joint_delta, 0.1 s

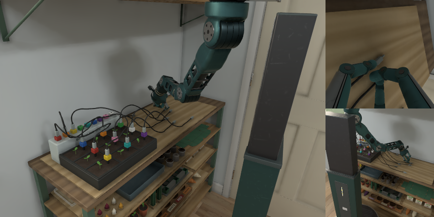R joints 42 30 61 16 -57 87, 495 -425 900, 5 -64 -77, -83 -45 32, 17, tips 0 -16 152, -11 -6 132, -19 11 152. Torso joints 774. Base. Camera -101 779 1476, 41 -82 -41, -89 -46 3

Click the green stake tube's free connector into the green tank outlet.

R499519466489505500500t500501500i500500499m500501500
